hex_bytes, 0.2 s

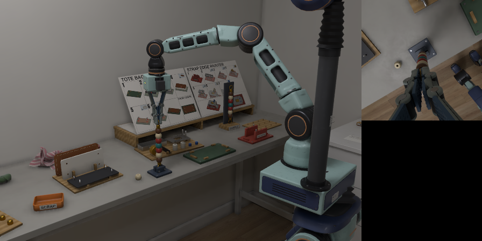R -97 442 1436, -1 100 0, 92 1 38, 3. Base. Camera 677, 0 30 95, 100 1 0

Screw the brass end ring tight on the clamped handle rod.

8037FA8017EB7F2D37FFF800800800
